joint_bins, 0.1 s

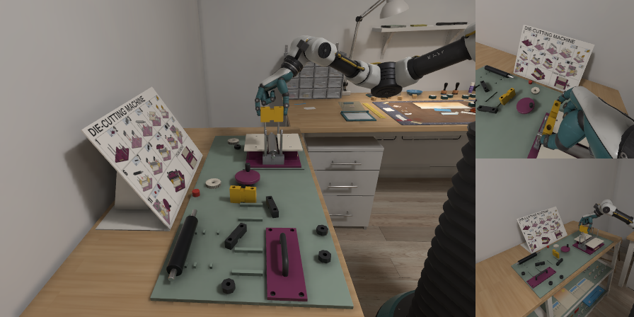R joints 23 55 99 59 -72 37, 535 -453 195, 14 40 -91, 94 -35 -1, 43, tips 16 7 125, 15 86 125, 7 45 63, -10 43 56, -22 42 51. Torso joints 347. Base. Camera 868 344 455, -23 -87 -44, -96 28 -4

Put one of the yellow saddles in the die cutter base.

128 127 128 127 129 128 74 128 128 128 128 128 128 128 128 128 128 128 128 128 128 128 128 128 128 128
